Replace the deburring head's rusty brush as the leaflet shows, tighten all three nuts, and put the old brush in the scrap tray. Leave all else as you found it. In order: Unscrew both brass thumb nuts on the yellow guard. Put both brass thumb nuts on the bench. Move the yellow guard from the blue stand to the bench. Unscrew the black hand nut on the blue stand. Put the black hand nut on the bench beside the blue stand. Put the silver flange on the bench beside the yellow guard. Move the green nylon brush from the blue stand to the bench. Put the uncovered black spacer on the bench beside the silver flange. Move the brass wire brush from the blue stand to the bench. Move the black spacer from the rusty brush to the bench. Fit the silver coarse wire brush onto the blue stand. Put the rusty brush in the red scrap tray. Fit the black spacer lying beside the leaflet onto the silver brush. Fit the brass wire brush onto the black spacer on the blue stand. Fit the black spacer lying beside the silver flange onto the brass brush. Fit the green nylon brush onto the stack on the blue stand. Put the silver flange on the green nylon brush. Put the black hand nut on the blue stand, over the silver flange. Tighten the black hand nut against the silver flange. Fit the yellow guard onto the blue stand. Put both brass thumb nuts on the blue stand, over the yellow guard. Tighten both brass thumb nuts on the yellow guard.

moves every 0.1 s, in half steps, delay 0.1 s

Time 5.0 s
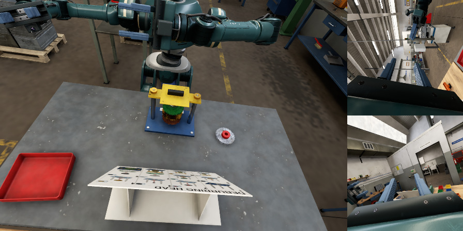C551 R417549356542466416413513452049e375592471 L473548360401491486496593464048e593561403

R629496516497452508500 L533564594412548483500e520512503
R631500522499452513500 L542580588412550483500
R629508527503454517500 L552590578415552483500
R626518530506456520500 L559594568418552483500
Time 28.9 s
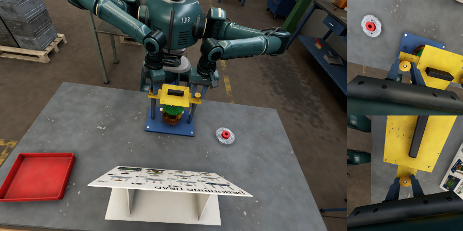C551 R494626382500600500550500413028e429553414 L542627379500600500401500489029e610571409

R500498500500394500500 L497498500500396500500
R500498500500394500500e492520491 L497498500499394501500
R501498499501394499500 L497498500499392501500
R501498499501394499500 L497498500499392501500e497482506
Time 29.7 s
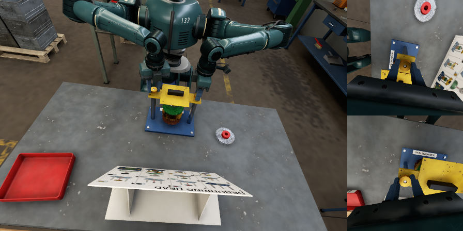C551 R494626382499600500591501541028e426562411 L542627380501600501501501400029e609566410

R501496499500394497500 L497496497499394501500
R503496500500394497500 L497496497499394501500e496482507
R503496500500394497500 L497496497499394501500
R503496500501394496500 L497494497499394501500
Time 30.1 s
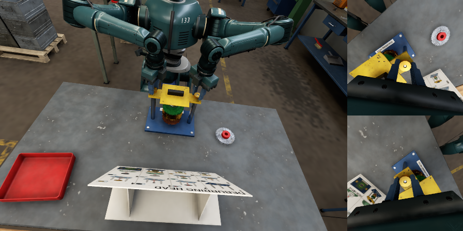C551 R494626382499600500535500594028e425566410 L542627380501600501571500430029e609562412

R503496500501394496500e497512497 L497494497497394500500e494478506
R503494500500394497500 L497494497497394500500
R503494500501394499500 L499494496497394500500
R503494500501396499500 L499494496497394500500e490474510
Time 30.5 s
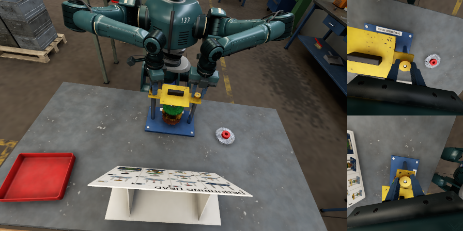C551 R494626382499600500450500587028e424571408 L542627380500600501599500510029e607558413

R501494501500394497500 L499494496497392500500
R501494501500394497500 L499494496497394500500
R501494501501394499500e500508497 L499492496497394500500
R501494501501394499500 L500492497497394500500
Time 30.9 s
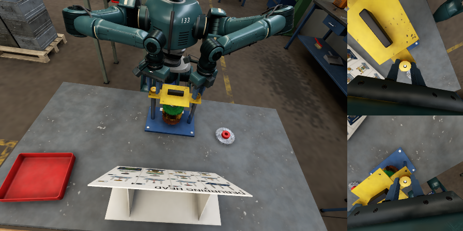C551 R494626382500600500407500536028e424574408 L542627380500600501570499571029e606554414

R501492501500394497500 L500492497497394500500e484470513
R501494501500402497500 L500492497499402499500e484470513
R499500501500440500500 L500496497500438500500e490482507
R500502500500478500500
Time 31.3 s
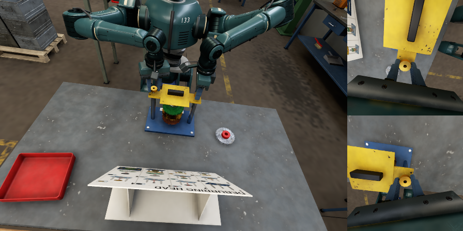C551 R494625382501600500407501464028e423576407 L542625380500600500505500600029e603548416

hold
hold
R500480500 L500480500
R497464503 L503464500500504500500
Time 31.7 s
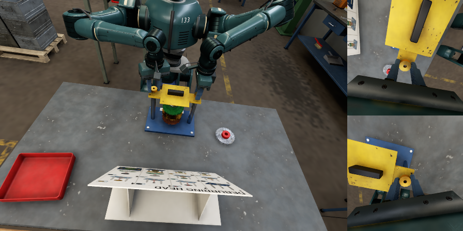C551 R494624382500600500408500461028e423576407 L542624379500600501501499600029e602547417

R484466507500502500500 L517464503499524501500
R465484513501506501500 L534480509500548500500
R439506521501510501500 L551498512500574497500
R418526528500514500500 L562514512500594497500
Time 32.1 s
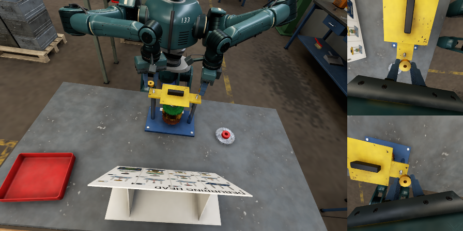C551 R487620385500600500407500464028e417575411 L548620381500600500533500594029e610549421

R411544532500518500500e413524549 L561526510500602500500
R414556532501520501500e421522553 L557532509500602500500
R416562529501520501500e428530555 L552536504501602499500e540538517
R419568529500520500500 L548540500500602497500e534538514
